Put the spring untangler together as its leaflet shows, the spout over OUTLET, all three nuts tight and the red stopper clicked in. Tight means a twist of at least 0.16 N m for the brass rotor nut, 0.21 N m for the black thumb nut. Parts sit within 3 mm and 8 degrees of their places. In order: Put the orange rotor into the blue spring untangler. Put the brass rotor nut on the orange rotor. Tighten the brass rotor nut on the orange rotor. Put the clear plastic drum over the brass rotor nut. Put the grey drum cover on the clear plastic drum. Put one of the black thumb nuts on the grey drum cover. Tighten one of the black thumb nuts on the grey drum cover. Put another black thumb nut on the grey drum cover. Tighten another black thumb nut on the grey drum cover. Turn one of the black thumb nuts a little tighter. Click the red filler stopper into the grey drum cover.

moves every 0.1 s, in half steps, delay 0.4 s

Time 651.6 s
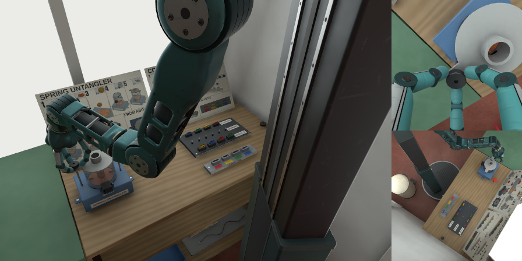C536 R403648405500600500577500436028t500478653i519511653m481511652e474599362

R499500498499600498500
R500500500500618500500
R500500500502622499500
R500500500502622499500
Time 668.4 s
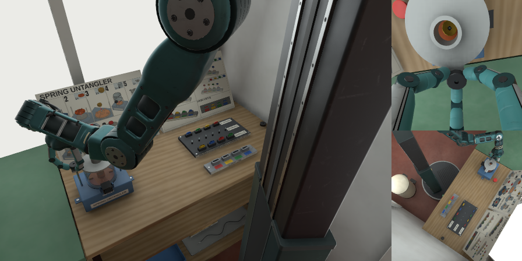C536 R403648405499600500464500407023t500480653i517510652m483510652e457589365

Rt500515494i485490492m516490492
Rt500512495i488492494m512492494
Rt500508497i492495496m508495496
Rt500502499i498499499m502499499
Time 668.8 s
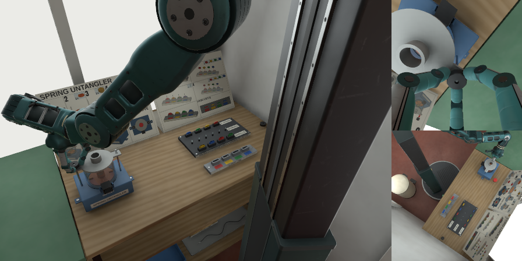C536 R403648405500600500417500444023t500480653i517510652m483510652e449582370

R500500500500496500500t500499500i501500500m499500500
R502500499500484500500t500499500
R501500497500464500500t500498500i501501500m499501500
R499500498500428500500t500498499i502501499m498501499
R500500500500396500500t500498499
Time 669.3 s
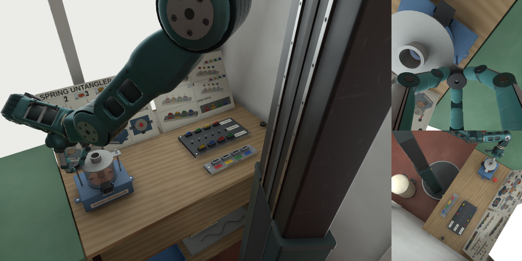C536 R403648405500600500418500443026t500479653i518511652m482511652e449582370

R502500499500382500500i501501500
R502500499501380502500t500499500
R502500499501382502500t500499500
R503500501501382502500
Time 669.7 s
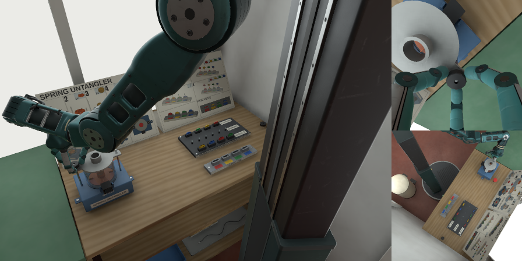C536 R403648405500600499444500417030t500476653i520511652m480512652e456589365

R501500502501384502500m500500501
R501500502501396502500
R499500503501436502500
R498500501501476502500i501500500
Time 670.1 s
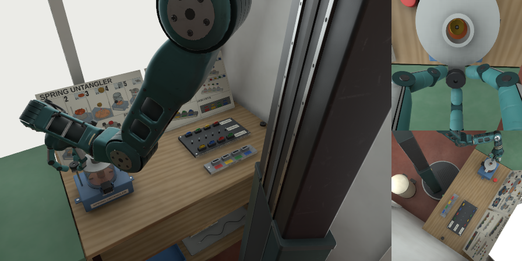C536 R403648404501600500527500404033t500475652i521512652m479512652e469597362

hold
hold
Rt500503500i498499500m503498500
R503500501499502498500t500505500i496498500m505497500
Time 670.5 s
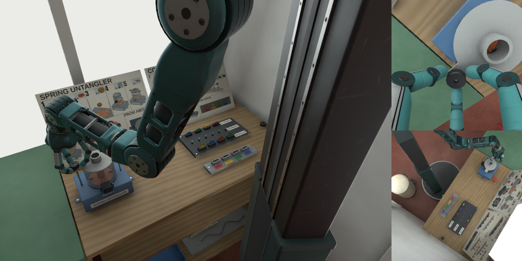C536 R403648405500600501577501436033t500475652i521512652m479512653e474599362

hold
R500500500500504500500t500501500i496498500m505497500
R500502500500512500500t500503499i497498499m504497498
R502502499500526500500t500509496i490494495m512493494
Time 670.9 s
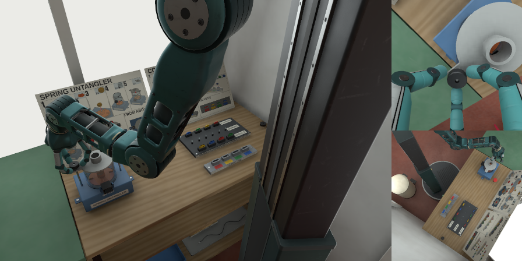C536 R403648405500600501577501436031t500476652i521512652m480512653e474599362

R502502499500562500500t500515493i483490490m518490489
R500502500500598500500t500516492i482489489m519489488
R500500500500616500500i483490490m518489489
R500500500500622500500t500515493i483490491
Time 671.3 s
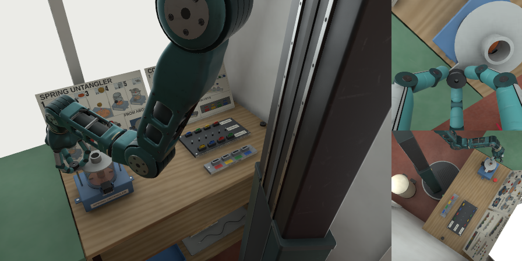C536 R403648405500600500573500431027t500478653i519511653m482510653e474599362

R500500500500622500500
R500498500499620498500
R500498500499620498500
R500498500499612498500
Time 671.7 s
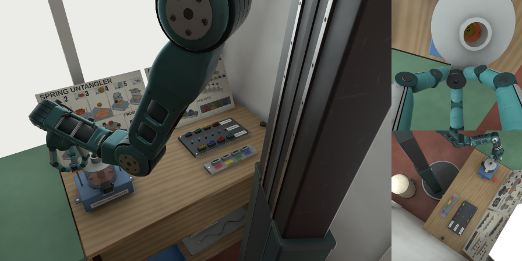C536 R403648405500600500512500401024t500479652i517510651m483510652e464594363

R502498499500572500500
R502498499500528500500
Rt500512495i486491493m516490492
Rt500514494i484490491m517489490
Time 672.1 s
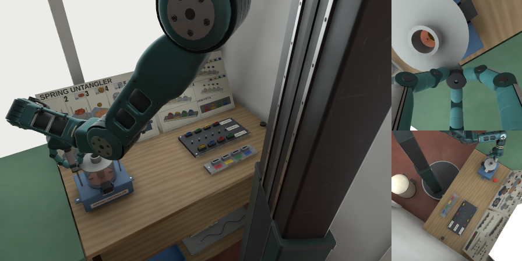C536 R403648405500600500431500427024t500479652i517510651m483510652e450584368

Rt500511495i487492493m514491492
Rt500504499i495497498m505497498
R502498499500496500500t500499500i501500500m499500500
R502498499500486500500t500499500i501501500
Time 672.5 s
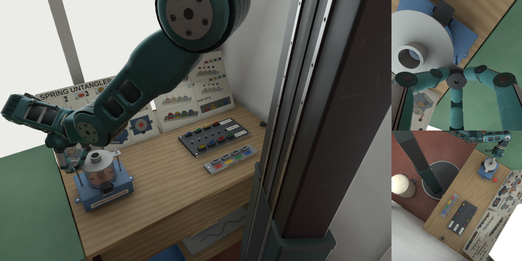C536 R403648405500600500417500444024t500479652i517510652m483510652e449582370

R502500499500470500500t500498500i501501500m499501500
R500500500500436500500t500498500i502501500m499501500
R499502498500402500500t500498500m499501499
R499500498500384500500
R502500499500380500500m498501500
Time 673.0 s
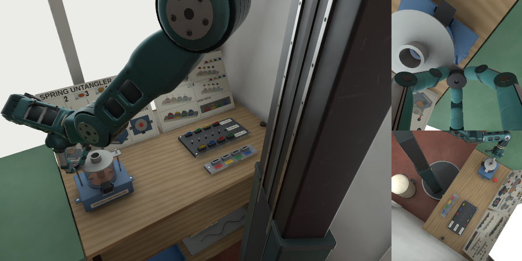C536 R403648405500600500421500438028t500478652i519511652m481511653e450584369

R503500501501380502500m498501500
R503500501501380502500i501501500
R501500502501382502500
R501500502501390502500t500499500
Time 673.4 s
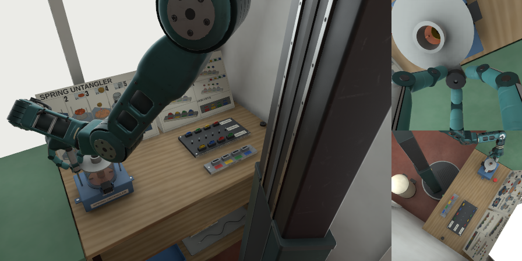C536 R403648404501600499480500402031t500476652i521512652m480512652e462593363

R498498501501428502500
R498498501501470502500
hold
R502502499i501500500
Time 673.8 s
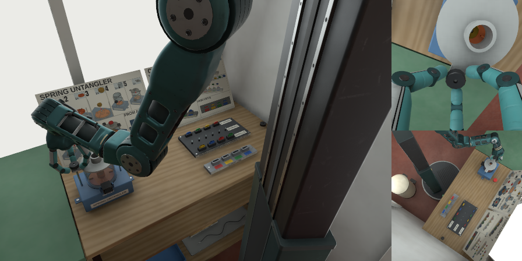C536 R403648405501600500561500421033t500475652i521512652m478513652e473598362

hold
hold
Rt500505500i496498500m504498500
hold
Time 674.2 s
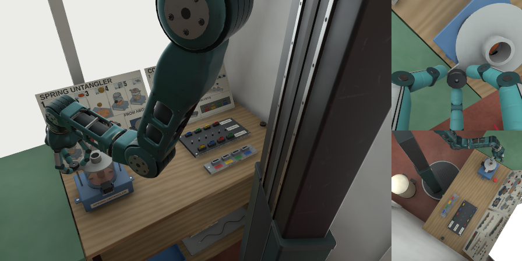C536 R403648405500600501577501436034t500474652i522512652m478513652e474599362

R500500500500502500500m504498500
R500500500500506500500t500499500i496498500m504498500
R500500500500512500500t500499500i496498500m499500500
R500502500500526500500t500506498i494497497m506496497
R499502498499562498500t500513495i487493493m513492493
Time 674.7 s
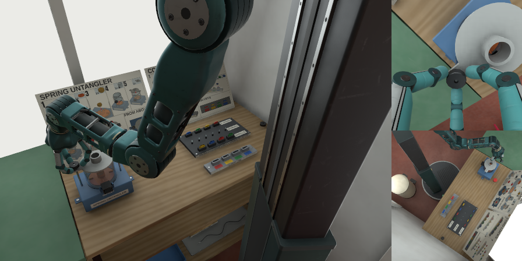C536 R403648405500600501577501436028t500478653i519511652m481511652e474599362

R499500498497598499500t500517492i482490489m520489489
R499500498500616500500t500516493
R499500498502620499500m518490490
R499498498502620499500i484491491
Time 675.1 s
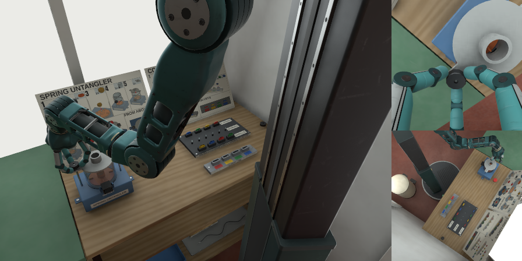C536 R403648405500600500566500425026t500478652i517510652m481511652e472598362

R500498500500622500500
R498500501499622498500
R498498501499612498500
R501498502501572497500
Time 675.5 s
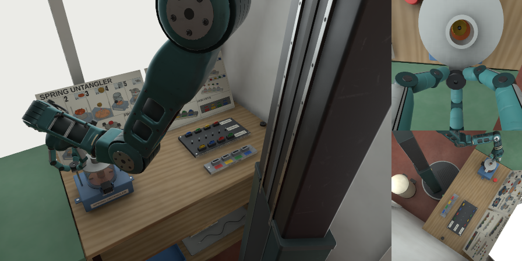C536 R403648405500600500490500400023t500479652i516509651m482510652e461592364

hold
hold
hold
Rt500507497i491495496m510495496
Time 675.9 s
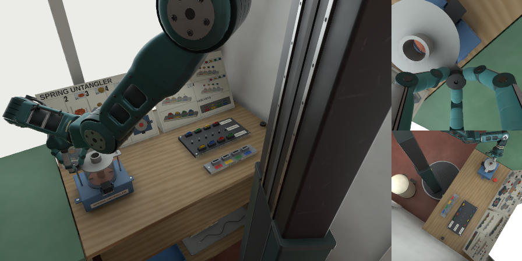C536 R403648405500600500420500440023t500480652i516510651m482510652e449582369

R500498500498496501500t500499500i499500500m501500500
R500498500498486501500i501500500m499500500
R501500502500472500500t500499500i501501500m499501500
R500500500501436502500t500498499i501501499m499501499
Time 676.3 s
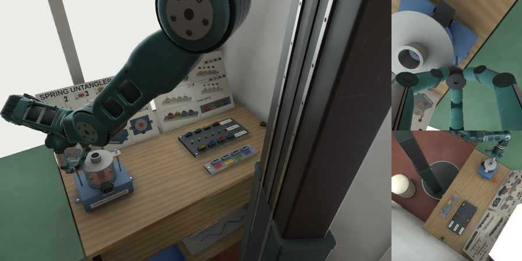C536 R403648405501600500417501444023t500480652i517510651m482510652e448582370

R501500497501400502500i501501499m498501499
R502500499500384500500t500498500m498501500
R502500499500380500500
R503500501500380500500i501501501
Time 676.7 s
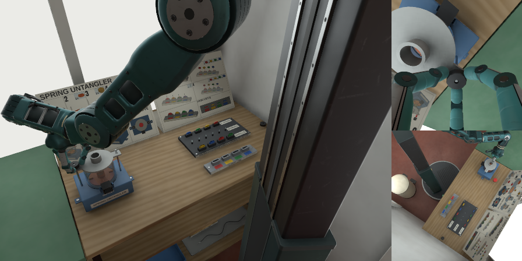C536 R403648405501600500427500432028t500477652i519511652m481511652e452585368

R503500501501380502500
R500500500501384502500i502501501m499501500
R500500500501390502500
R500500500501428502500t500499500
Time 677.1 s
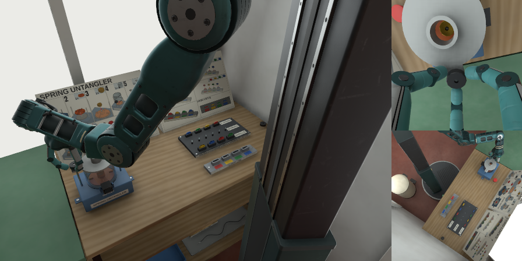C536 R403648405501600499502499400032t500475652i520511651m479512652e466595363

R501500502501472502500
R500502500
hold
Rt500502500i498499500m501499500
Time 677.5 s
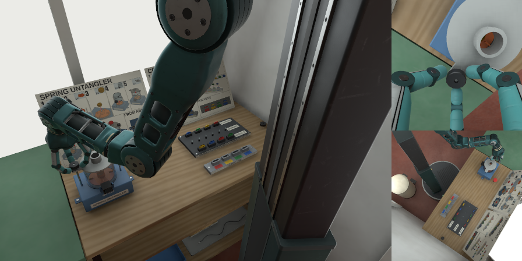C536 R403648405500600500573500432034t500475652i521512652m478513652e474599362

Rt500504500i496498500m503498500
Rt500504500
R500500500500502500500t500504500i496498500m503498500
R500500500500504500500t500499500i499500500m503498500
